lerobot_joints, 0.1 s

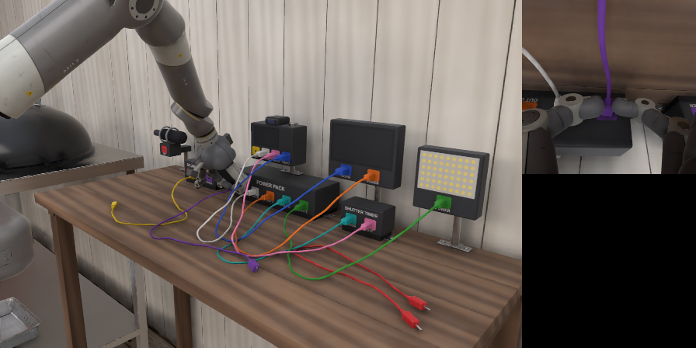R joints 24 46 44 101 -85 36 -33, 745 95 36, 49 2 -87, -1 100 2, 9, tips 0 -18 157, 30 121 160, 0 14 160, -30 126 156. Torso joints 723. Base. Camera -51 -783 392, 70 67 -25, 69 -72 0
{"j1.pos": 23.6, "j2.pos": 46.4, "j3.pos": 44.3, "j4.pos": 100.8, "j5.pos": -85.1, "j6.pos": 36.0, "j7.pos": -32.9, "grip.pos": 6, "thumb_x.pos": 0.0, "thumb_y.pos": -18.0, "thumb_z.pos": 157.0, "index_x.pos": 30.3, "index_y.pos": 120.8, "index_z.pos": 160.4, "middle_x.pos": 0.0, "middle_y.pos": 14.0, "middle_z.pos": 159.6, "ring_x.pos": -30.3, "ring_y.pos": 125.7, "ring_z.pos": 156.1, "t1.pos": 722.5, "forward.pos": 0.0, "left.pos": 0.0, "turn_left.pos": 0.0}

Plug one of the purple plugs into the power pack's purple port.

{"j1.pos": 23.4, "j2.pos": 46.7, "j3.pos": 44.3, "j4.pos": 100.2, "j5.pos": -84.8, "j6.pos": 36.3, "j7.pos": -33.5, "grip.pos": 0, "thumb_x.pos": 0.0, "thumb_y.pos": -9.5, "thumb_z.pos": 152.2, "index_x.pos": 30.3, "index_y.pos": 124.8, "index_z.pos": 156.3, "middle_x.pos": 0.0, "middle_y.pos": 0.8, "middle_z.pos": 152.0, "ring_x.pos": -30.3, "ring_y.pos": 126.5, "ring_z.pos": 155.5, "t1.pos": 722.5, "forward.pos": 0.0, "left.pos": 0.0, "turn_left.pos": 0.0}
